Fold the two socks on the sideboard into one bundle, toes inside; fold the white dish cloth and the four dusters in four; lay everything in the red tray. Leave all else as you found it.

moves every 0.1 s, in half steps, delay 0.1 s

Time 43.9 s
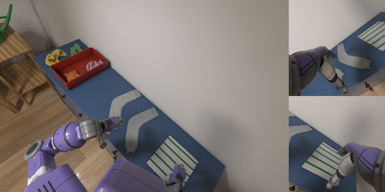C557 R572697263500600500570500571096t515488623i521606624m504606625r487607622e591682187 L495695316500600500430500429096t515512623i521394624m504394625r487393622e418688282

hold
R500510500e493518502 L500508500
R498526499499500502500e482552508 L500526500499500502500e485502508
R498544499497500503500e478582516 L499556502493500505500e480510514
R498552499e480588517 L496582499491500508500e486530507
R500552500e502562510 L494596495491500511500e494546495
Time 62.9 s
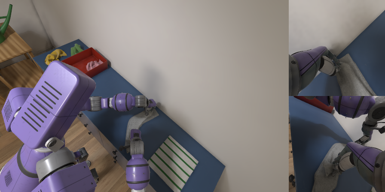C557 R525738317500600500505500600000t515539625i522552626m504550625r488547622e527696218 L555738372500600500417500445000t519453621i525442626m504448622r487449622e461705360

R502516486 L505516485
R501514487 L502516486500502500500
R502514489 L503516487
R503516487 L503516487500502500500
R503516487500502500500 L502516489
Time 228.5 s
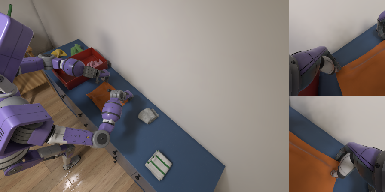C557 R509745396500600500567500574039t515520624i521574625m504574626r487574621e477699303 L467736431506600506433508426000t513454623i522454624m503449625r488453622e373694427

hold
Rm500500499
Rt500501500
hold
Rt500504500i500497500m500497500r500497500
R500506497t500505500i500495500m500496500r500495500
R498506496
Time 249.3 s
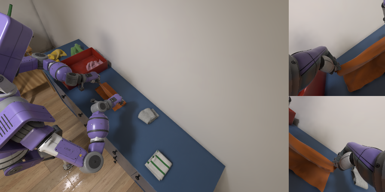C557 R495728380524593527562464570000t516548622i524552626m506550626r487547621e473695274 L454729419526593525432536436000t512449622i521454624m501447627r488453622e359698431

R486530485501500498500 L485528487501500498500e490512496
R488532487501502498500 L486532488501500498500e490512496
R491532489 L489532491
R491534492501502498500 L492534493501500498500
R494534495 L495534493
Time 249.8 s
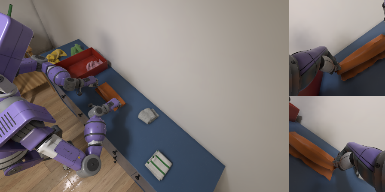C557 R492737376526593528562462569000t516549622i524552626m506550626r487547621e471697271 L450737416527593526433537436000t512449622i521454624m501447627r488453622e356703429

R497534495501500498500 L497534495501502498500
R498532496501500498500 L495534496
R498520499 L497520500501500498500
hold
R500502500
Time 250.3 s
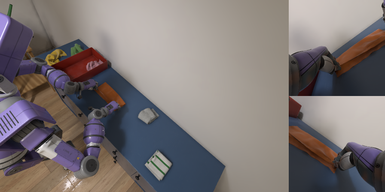C557 R491744376527592528562461568000t516549622i524552626m506550626r487547621e468701270 L449744415529592527433539437000t512449622i521454624m501447627r488453622e354707427

hold
hold
R498500496505502497500 L497500497504500495500
R495500493511502491500 L494500495509500492500
R495500490510500488500 L491500495512500489500e491504498
R495500490510500488500 L491500495510500488500
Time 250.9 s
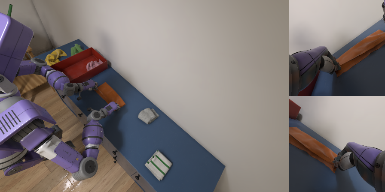C557 R490744375530590533561455566000t516548622i524552626m506550626r487547621e466702268 L449744415532590530435544439000t512449622i521454624m501447627r488453622e353708426

R495500490512500489500 L491500495510500488500
R494500492511500491500 L491500495509500489500
R497500495
R500500497503500497500
R503500500
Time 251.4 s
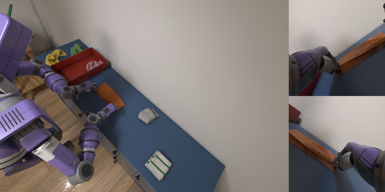C557 R489744373537584540557446562000t516548622i524552626m506550626r487547621e462703264 L447743414540584536439554442000t512449622i521454624m501447627r488453622e351709425

hold
Rt503527484i494477489 Li497518491
R501498498t502515491i496485493m499496496r500506501 Lt506486492i499508496m504507495r499494501
R501496498t499491500i497503498m498512500r499514501 L499498502t504510501i501490501m503492498r499486501
R502496501t499475502i498520500m498519499r499522500 L499496502t503525502i499476501m502487498r499477500
R502496501t499470503i498516499m499520501r500516500 L500494500t502527503i499478501m502484498r500482500
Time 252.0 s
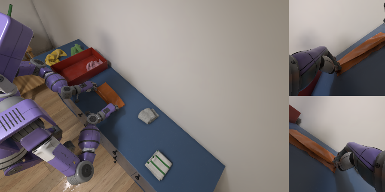C557 R489743373537584540557445562000t515547621i523555626m504554625r487556622e462703264 L447743414540584537439554442000t513450621i523450624m503442626r487444623e350709425

R500494500t500474502i498517499m500516500r501509499 L500494500t503530503m501486500r501492499
R500494500t500488501i499507499m500507500r501506500 L500494500501500498500t500513501i499493500m501493500r501495499
R500498500t500492501i499503500m500502500 L500496500t499505500
R500500500t500494501 L501498498t499500500
R500500500
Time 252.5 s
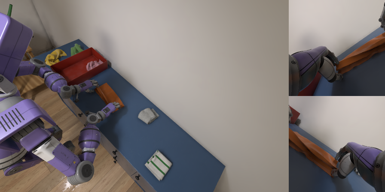C557 R489742373537584540557445562036t515521624i521573625m504573625r487572622e462703264 L447742414540584537439555443037t515480624i521428625m504427625r487428621e350709425

Lt500499500
L500498500
hold
hold
R500490500497500503500t500497501 L502488501497500503500
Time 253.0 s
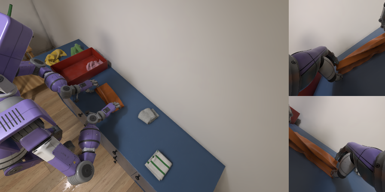C557 R489741373537584540557445562037t515520624i521572625m504573625r487573622e463703264 L447742414540584537439555443036t515479624i521428625m504427625r487427621e351709425

R500478500495500506500 L502476501495500506500
R500470503495500506500t500499500 L502472501495500506500
R500470503495500503500t500503500 L502470501495500506500e511482512
R502470501495500503500 L500472500495500506500
R503470503492498506500t500503500e522472506 L500470503495500506500
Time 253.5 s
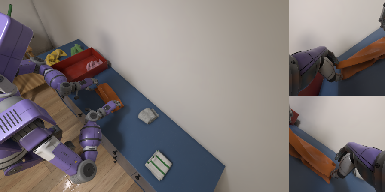C557 R489735373534587536559451564038t515519625i521572625m504573625r487573622e466699265 L447735414536587533436549440036t515479624i521428625m504427625r487427621e352706427

R515470507486492509500e532458509 L500466518491500511500
R526470512481484513500e536452513 L502458534487504515500
R532468515478480516500 L502456541486506517500
R534466516478480516500 L502456541484504518500
R534464516478480516500 L500454543484504518500
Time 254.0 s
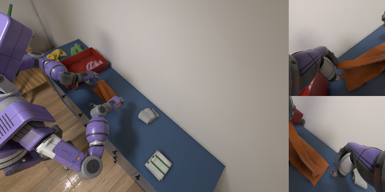C557 R495726376519595523554470579036t515521625i521572625m504573625r487573622e475687270 L447724422524595522429532437036t515479624i521428625m504427625r487427621e353695434

R532466515478480516500 L502456541484504518500
R531468516478480516500 L502458541486504517500
R529470515480480514500 L501458538487504515500
R516480509486486509500 L500472524491504511500e502468513
R505492504
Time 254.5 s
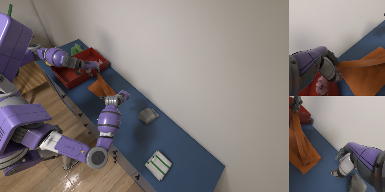C557 R503719379504600508542491591036t515521625i521572625m504573625r487573622e481682280 L447714431511599509423514437036t515479624i521428625m504427625r487427621e353685439

hold
hold
hold
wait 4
L502502501
L513512509
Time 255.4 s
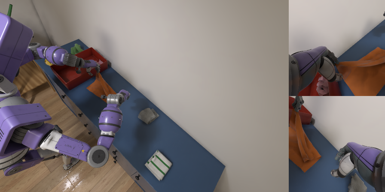C557 R503718379504600507541492591036t515521625i521572625m504573625r487573622e481683280 L447714431511599509423514438036t515479624i521428625m504427625r487427621e353685439

L525520517499500502500
L530524521
L531526522499500502500
L531526522499500502500
L531526522499500502500
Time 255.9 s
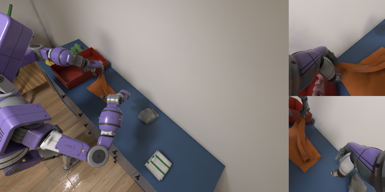C557 R503718379504600507541492591036t515521625i521572625m504573625r487573622e481683280 L455720436509599507423511437036t515479624i521428625m504427625r487427621e359687437

L530524521499498502500
L530524521499500502500
L530524521499500502500
L528524519499500502500
L518514513
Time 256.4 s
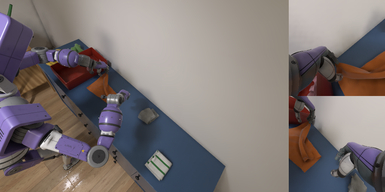C557 R503718379504600507541492591036t515521625i521572625m504573625r487573622e481683280 L462726441507600506423509437036t515479624i521428625m504427625r487427621e364688435

L506504505e504494501
hold
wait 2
Li500499500
Lt500504501i500494501m500506498r500501500
Lt500515502i498483502m500520485r501514493
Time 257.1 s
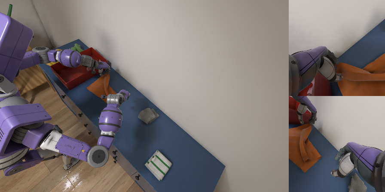C557 R503718379504600507541492591036t515521625i521572625m504573625r487573622e481683280 L464727442507600506423509437036t515479624i521428625m504427625r487427621e366687434

Lt500526500i496475500m501526469r502531472
Lt500527498i495476498m502522456r502529457
Lt500520497i496483496m502510469r502516456
Lm501503484r501504476
Lm500500494r500501491
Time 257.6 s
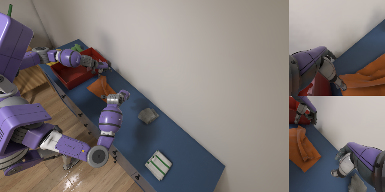C557 R503718379504600507541492591036t515521625i521572625m504573625r487573622e481683280 L463727442507600506423509437066t515509624i516398625m506457581r490460579e366687434

Lm500499496r500500495
hold
Lm500500499r500499497
hold
hold
hold
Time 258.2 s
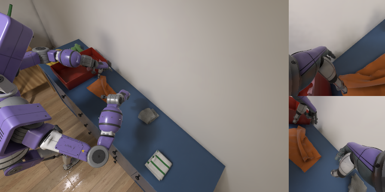C557 R503718379504600507541492591036t515521625i521572625m504573625r487573622e481683280 L463727442507600506423509437072t515512623i515394623m506457574r490460566e366687434

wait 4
Rt500499500i500502501m500499500
Rt500492501i499510502m500490494r500495498
Rt500481501i497520501m501478479r501480486
Rt500473499i495524499m502473459r502469467
Rt500475497i495523496m502482461r502474453
Rt500484497i497514497r502489461
Rm500500489r501498481
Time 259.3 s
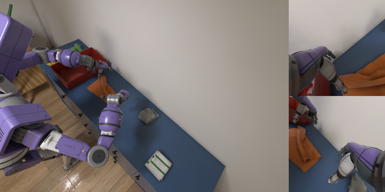C557 R503718379504600507541492591061t515495625i516599625m506544587r489542589e481683280 L463727442507600506423509437072t515512623i515394623m506457574r490460566e366687434

Rm500500495r501499494
Rm500500496r500500497
hold
R497504500500502500500t500511502i500495502 L494500495500498500500t500490501i500512502
R490510502499504502500t500516502i500489502 L483502486499496502500t500484501i500518502
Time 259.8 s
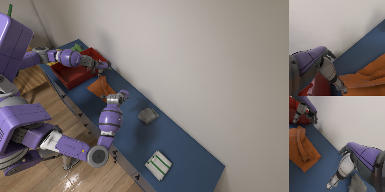C557 R503719379504600507541492591071t515488623i515606624m506543575r490540567e481683280 L463727442507600506423509437072t515512623i515394623m506457574r490460566e366687434

R485514505499504502500t500515501i500489501 L475502481499492502500t500485501i500517501
R483514507499504502500t500510500i500488500 L473502479499492502500t500488500i500512500
R483514507499504502500t500509500i500489500 L474502478497492503500t500487500i500512500
R485516505497504500500t500512500i500488500 L474502478497492503500t500486500i500513500
R483516504497504500500t500512500i500488500 L473502479499492502500t500488500i500510500
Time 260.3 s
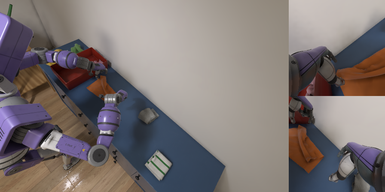C557 R499722381503600506545493589044t515507625i515589625m506543574r490540567e481685281 L457728437505600505427507432040t515492624i515417625m506457574r490460566e363689435

R482516506499504502500t500510500i500489500 L473502479499494502500t500492500i500505500
R483516507499506502500t500501500i500497500r500500499 L473502479497494503500t500498500i500502500
R485516505497506500500t501512498i501486498m500500498r500500498 L474502478497492503500t500498500
R485514505497504500500t500501500i500496500m500501500r500500499 L476502479499492502500t500497499i500506499m500500499e490500502
R485514505499504502500t500506499i500492499m500501500 L473502479499492502500t500499500i500501500m500499500
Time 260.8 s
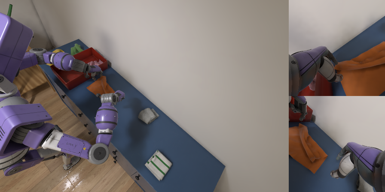C557 R494727382503600504549496587019t516523624i516571625m506543573r490540565e480688284 L449728431503600503432505427023t515480624i515427625m506457574r490460566e359691435

R485514505499504502500t499497501i499503501m500500501r500500501 L476504482497494503500t500495499i500505499m500500499
R483516507499504502500 L480512483497494503500t500501500i500498500m500500501
R485514508t500498500 L485512484499494502500
R485514505497502500500 L483514486499496502500
R485514505497502500500 L483514486499496502500
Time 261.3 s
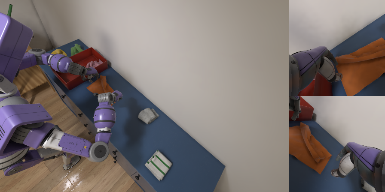C557 R490730384501600503552497585021t515521625i515572626m506544574r490540566e479691286 L444730427502600502436503423020t515478624i515429625m506457574r490460566e357693435

R485512508499504502500 L485514487499496502500
R486512507 L486514485499496502500
R485514505499502502500 L483514486499494502500
R485514505499502502500 L483514486499494502500
R485514505498504499500 L485512487499496502500
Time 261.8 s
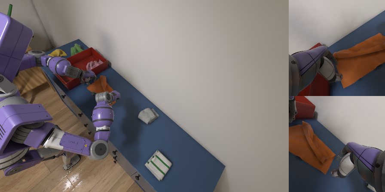C557 R486734385501600501554499584021t515522624i515572626m506544574r490540566e478694289 L440734423501600501440501420021t515479624i515428625m506457575r490460566e355696433

R486514507498504499500 L485512487499496502500
R485514508499502502500 L485514484499496502500
R490510505499502502500 L489510488500496500500e497502500
R496504502e503496503 L494506495
R497500500
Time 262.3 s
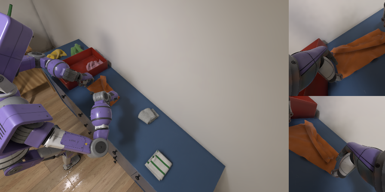C557 R482737387500600500557500582021t515522624i515572626m506544574r490540566e478696292 L436737419500600500443500418021t515479624i515428625m506457575r490460566e354698433

hold
hold
R500508500501500498500 L499508502
R501518498 L496516502501500498500
R501522498503500500500 L494520500
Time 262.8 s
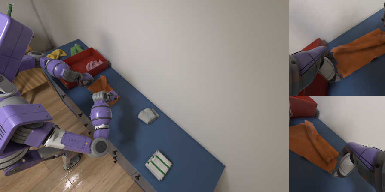C557 R482739387501600500557500582021t515522624i515572626m506544574r490540566e477697291 L435738419500600500443501418021t515479624i515428625m506457575r490460566e353698432

R502520501504500498500 L496520502501500498500
R502520501 L496520502504500498500
R500520500501500498500 L496520502
R500514500501500498500 L497516500
R500512500 L499512502
